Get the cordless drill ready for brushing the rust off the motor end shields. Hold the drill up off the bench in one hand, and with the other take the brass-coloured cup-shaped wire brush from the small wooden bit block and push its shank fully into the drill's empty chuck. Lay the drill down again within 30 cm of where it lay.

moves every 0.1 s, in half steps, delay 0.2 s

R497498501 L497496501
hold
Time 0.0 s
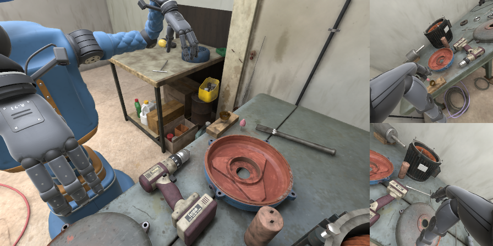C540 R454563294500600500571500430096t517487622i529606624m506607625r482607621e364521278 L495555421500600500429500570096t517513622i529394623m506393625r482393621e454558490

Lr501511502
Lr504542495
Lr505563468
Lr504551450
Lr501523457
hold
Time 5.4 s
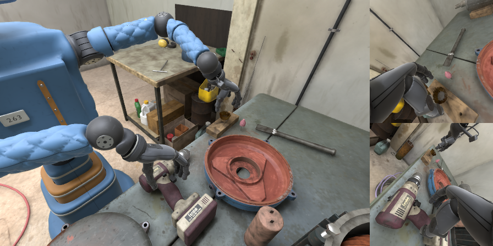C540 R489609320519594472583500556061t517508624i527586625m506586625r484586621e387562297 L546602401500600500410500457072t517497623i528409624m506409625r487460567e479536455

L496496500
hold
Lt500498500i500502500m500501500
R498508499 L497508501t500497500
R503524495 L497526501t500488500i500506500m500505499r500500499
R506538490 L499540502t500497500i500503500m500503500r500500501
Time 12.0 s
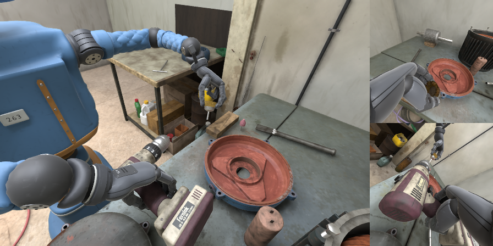C540 R484596299534593489570483569019t516529622i525563623m506566625r485575621e376560282 L524587382481574436402485511032t516478623i526429624m506429624r487458557e464555481

R493486500502500497500 L465492473468520502500t507459483r500499499
L466492474468520502500
L466492474469520500500
L466492474469520500500
L466492474468518502500
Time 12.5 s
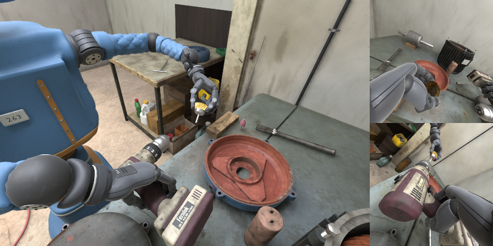C540 R484596299534593489570483569019t516529622i525563623m506566625r485575621e376560282 L515585374467552422406491534032t517478623i526429624m506429624r486457556e461561483

L466492474469518500500
L465492476471518501500
R493484503 L467490477471518501500
L467490477472518499500
L471492482479514499500
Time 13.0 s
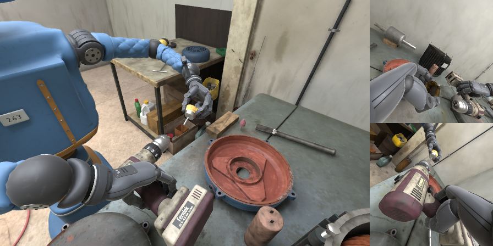C540 R484596299534593489570483569019t516529622i525563623m506566625r485575621e376560282 L507584366452529417414502550032t517478623i526429624m506429624r486457556e461568481

L480494487486510500500
R494486501
L493496500
hold
R493484503502500497500
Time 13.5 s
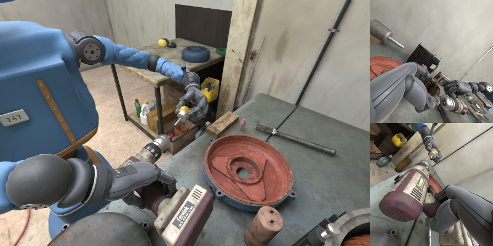C540 R484596299534593489570483569019t516529622i525563623m506566625r485575621e376560282 L502583362444516419419510558032t517478623i526429624m506429624r486457556e460584475

hold
hold
R494486501504500498500
hold
L493494503
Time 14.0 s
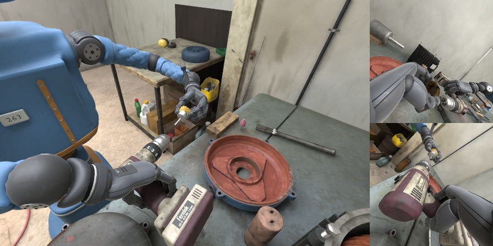C540 R484596299535593489570482569019t516529622i525563623m506566625r485575621e376560282 L502583362444517419419510557032t517478623i526429624m506429624r486457556e460584475

hold
hold
L496496502
hold
L494500499497502501500
L490510494494502501500
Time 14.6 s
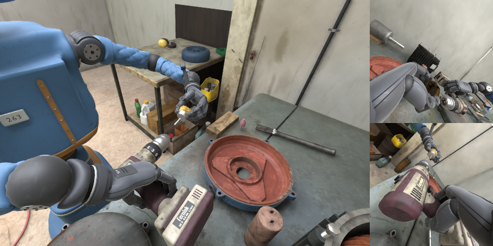C540 R484596299535593489570482569019t516529622i525563623m506566625r485575621e376561282 L502583363444517419419510557032t517478623i526429624m506429624r486457556e459584476

L489520488492502505500
L486524484491502506500
L484520481491502506500
L483510482
L485502486
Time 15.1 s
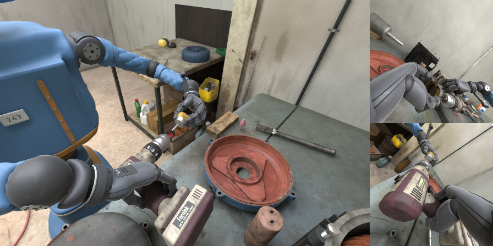C540 R484596299535593489570482569019t516529622i525563623m506566625r485575621e376561282 L500588359442509419419510558032t517478623i526429624m506429624r486457556e458591472

L490498494
hold
hold
L493496496
L490496489t505459483m500521491
L487496487
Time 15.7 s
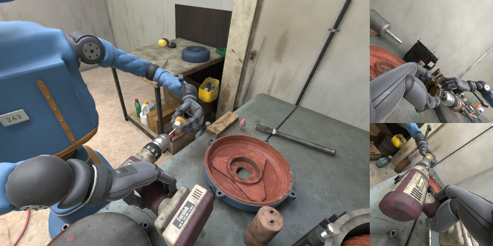C540 R484596299535593489570482569019t516529622i525563623m506566625r485575621e376561282 L498589357442508419419510558032t517478623i526429624m506429624r486457556e457594470

L485496486
L485498486
L487498487
L490496494
hold
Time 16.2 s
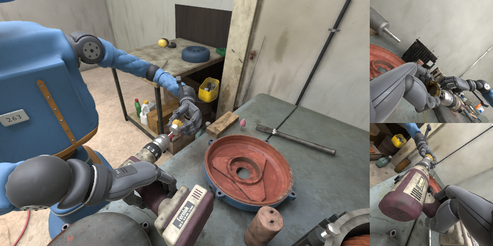C540 R484596299535593489570482569019t516529622i525563623m506566625r485575621e376561282 L496590353442508419420510559032t517478623i526429624m506429624r486457556e458595468

hold
L496496502498502499500
hold
L496496500500500500500
hold
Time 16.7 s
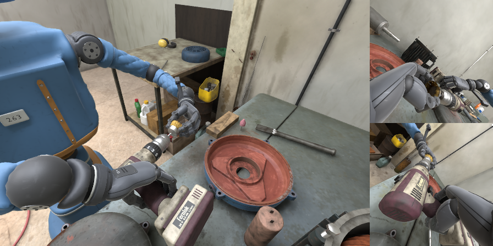C540 R484596299535593489570482569019t516529622i525563623m506566625r485575621e376561282 L495590352442508419420510559032t517478623i526429624m506429624r486457556e458595468

hold
L493496496
L489496491
L486496489
L484496488
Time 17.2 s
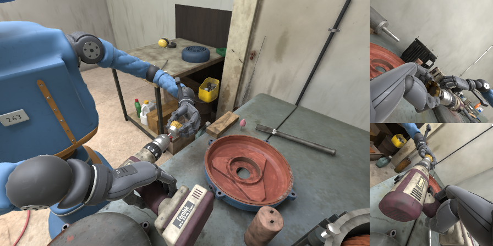C540 R484596299535593489570482569019t516529622i525563623m506566625r485575621e376561282 L495590351442508419420510559032t517478623i526429624m506429624r486457556e458595467

L487496487
L487498487
hold
hold
L490496496
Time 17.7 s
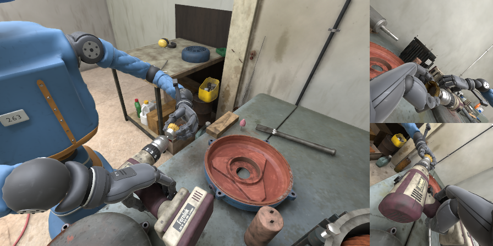C540 R484596297535593489570482569019t515529622i525562623m506566625r485575621e376561281 L493590348442508419420510559032t517478623i526429624m506430624r486457556e459596466

hold
hold
L494496501
L499496506
L501496510
R495484508 L503496511
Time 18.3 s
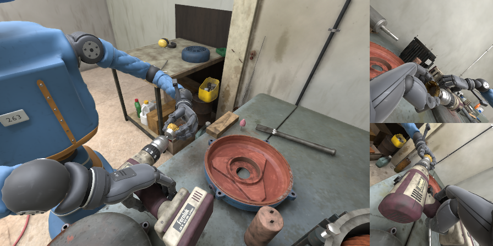C540 R484596298535593490570482569018t515529622i525562623m506566625r485575621e376561281 L493590349442507419420510559032t517478623i526429624m506430624r486457556e459596466

hold
L498494503
hold
hold
L496496502t503468489i499517495m500516494
Lt501489498i500506499m500506499
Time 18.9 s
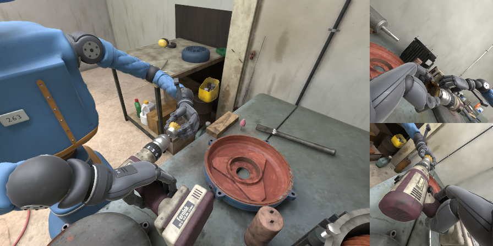C540 R484596299535593489570482569019t516529622i525563623m506566625r485574621e376561282 L494590350442507419420510559032t517478623i526429624m506429624r486457556e458596467

Lt500501500i500499500m500499500
Lt500501500i500499500
Lt500501500i500498500m500498500
Lt500501500i500498500m500498500
Lt500505500i500495500m500495500r500501502
Lt500511499i501489500m500488499r500501505
Lt500512500i501488500m500487500r500501505
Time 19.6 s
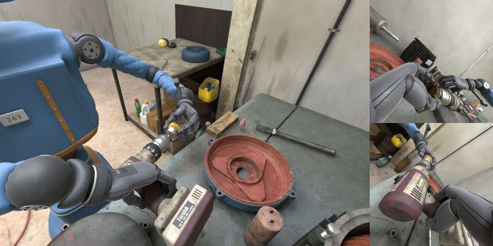C540 R484596299535593489570482569019t516529622i525563623m506566625r485574621e376561282 L494590350442508419420510559040t517482624i526426625m506426625r486457556e458596467

Lt500507500i501493500m500493500r500501505
Lr500501505
Lr500501504
L498496503t500499500r500501503
L505494515
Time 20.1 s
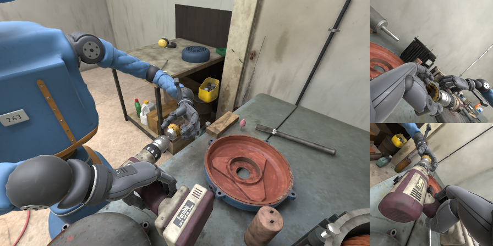C540 R484596299534593489570482569018t515529622i525563623m506566625r485575621e376561282 L494590350442508419420510559063t517493623i527414625m506414624r487459564e458596467

L514492527
L523488543
L529482556
L529472570
L528462576e491486523
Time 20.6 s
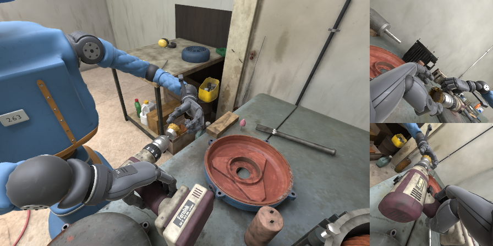C540 R484596299534593489570482569018t515529622i525563623m506566625r485575621e376561282 L499589358442508419420510559062t517492623i527414625m506414624r487460566e457595469

L525460574e491492515
L521464565e491502506
L514472549e497502501
L509480531
L502486515
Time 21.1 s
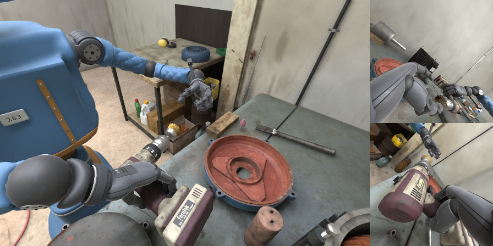C540 R484596299535593489570482569018t515529622i525563623m506566625r485575621e376560282 L507580376442508419420510559062t517492623i527414625m506414624r487460566e454592475

L499492506
hold
hold
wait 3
L494494499
hold
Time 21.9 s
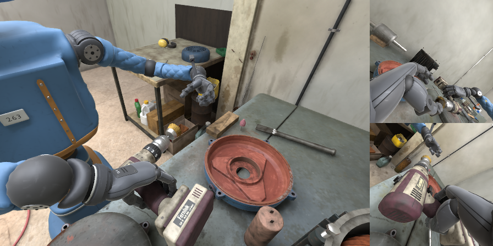C540 R484596299534593489570482569018t515529622i525563623m506566625r485575621e376561282 L509579379442508419420510559062t517492623i527414625m506414624r487460566e454592475

hold
hold
R498488518503504499500
R504492535502510501500
R512498557501516503500
R517506564501520503500
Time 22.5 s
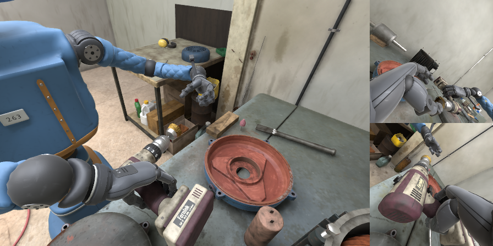C540 R484597300534593488571483568018t515529622i525563623m506566625r485575621e376560282 L508578379442508419420510559062t517492623i527414625m506414624r487460566e454592475

R516524562501518503500
R513538543501514503500e529508537
R506546520e520520529
R504548505502502497500e511530521
R499548497e507534519
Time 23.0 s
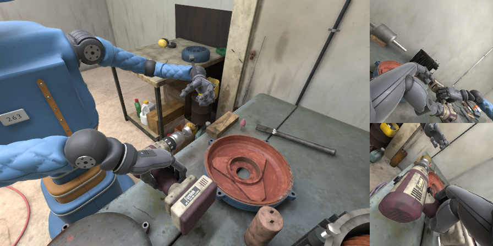C540 R489606314526595482581488557017t515530621i525562623m506565625r485575621e383559290 L508579379442507419420510559062t517492623i527414625m506414624r487460566e454592475

R498546499e506536520
R498534499502500497500e507530519
R498524503e507524516
R497512501e507516511 L494496501
R496502500e505510508
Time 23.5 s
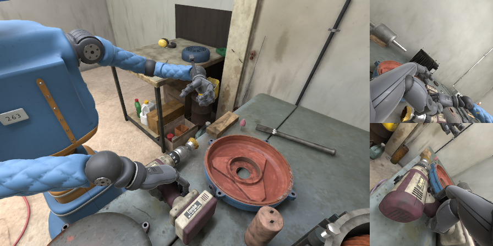C540 R491622314525595482582489556017t515530621i525562623m506565624r485574621e385568296 L508579379442508419420510559062t517492623i527414625m506414624r487460566e454591475

R494492501e504506505
R495488504e503502502
Re504500500
hold
R494494501498500499500t504527490i499485495m500492497r500495499
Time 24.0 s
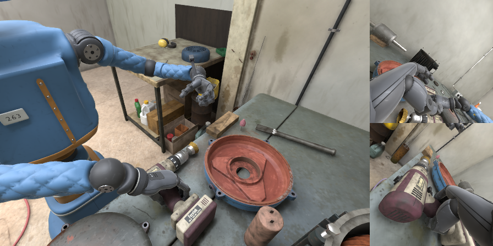C540 R492627314526595482582488556017t515530621i525562623m506565624r485574621e385571298 L508579379442508419420510559062t517492623i527414625m506414624r487460566e453592475

Rt501510498i500495499m500497499r500498500
Rt500499500i500501500m500501500r500501500
Rt500499500m500501500r500501500
Rt500499500i500501500m500502500r500502500
Rt500499500i500501500r500502500
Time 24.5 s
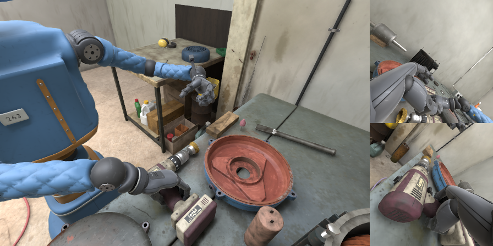C540 R492627314526595481582489556020t515528622i525564624m506566625r485575621e385570298 L508579379442508419420510559062t517492623i527414625m506414624r487460566e454592475

Rt500495500i500505500m500507499r499506500
Rt501487501i501513501m500514499r499510500
Rt501479501i502521501m500517499r499514500
Rt501483501i501515501m500514500
Rt500492501m500506500r500505500
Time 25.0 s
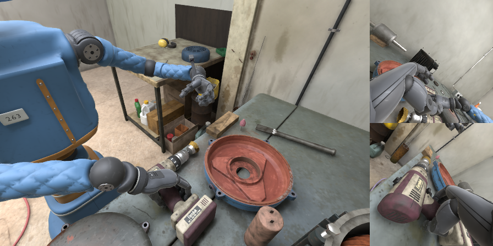C540 R492626314527595481582488556041t516518623i526575625m506578624r484584621e385570298 L508579379442508419420510559062t517492623i527414625m506414624r487460566e454592475

Rt501497500r500499500
R494498499t501498500r500497500
R492486502r500496500
R489470510t501498500r500497500
R487456513t501500500
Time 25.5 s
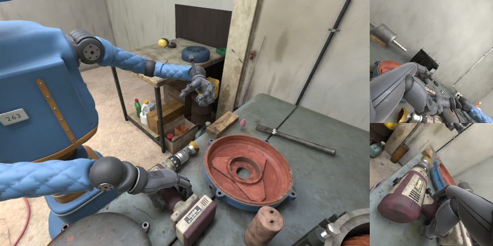C540 R491626314526595481582488556063t517506623i527586625m506587624r484589621e385570298 L508579379442508419420510559062t517492623i527414625m506414624r487460566e454592475

R484446514t500501500
R480432513
R475420513
R472416511
R474422508
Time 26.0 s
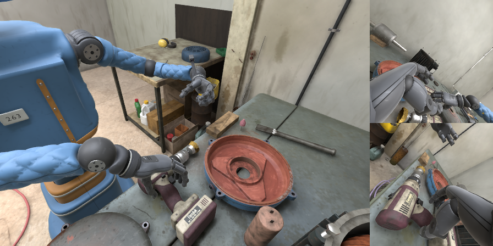C540 R488612317526595481582488556064t517506623i527586625m506587624r484587621e383563292 L508579379442507419420510559062t517492623i527414625m506414624r487460566e454592475

R480438506
R487458506502500501500e499474494
R492478502
hold
hold
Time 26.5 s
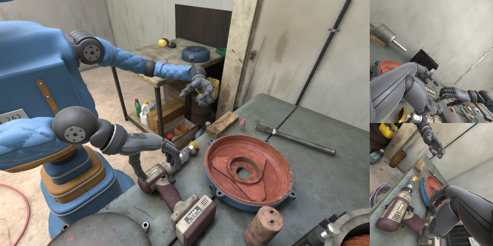C540 R483596319526595482582488556064t517506623i527586625m506587624r484587621e380553286 L508579379442507419420510559062t517492623i527414625m506414624r487460566e454592475

hold
hold
hold
R497498501
R497500501
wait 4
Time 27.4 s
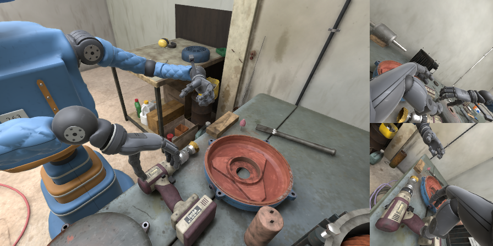C540 R483596319526595482582488556064t517506623i527586625m506587624r484587621e380553286 L508579379442508419420510559062t517492623i527414625m506414624r487460566e454592475

hold
hold
hold
hold
hold
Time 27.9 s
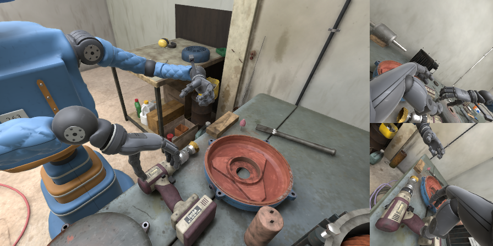C540 R483596319526595482582488556064t517506623i527586625m506587624r484587621e380553286 L508579379442508419420510559062t517492623i527414625m506414624r487460566e454592475

hold
hold
hold
hold
hold
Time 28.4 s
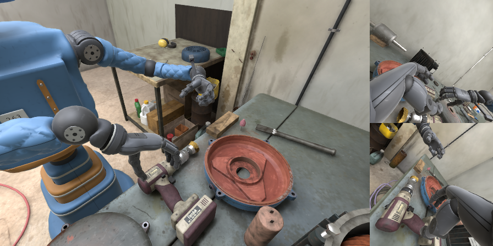C540 R483596319526595482582488556064t517506623i527586625m506587624r484587621e380553286 L508579379442508419420510559062t517492623i527414625m506414624r487460566e454592475

done
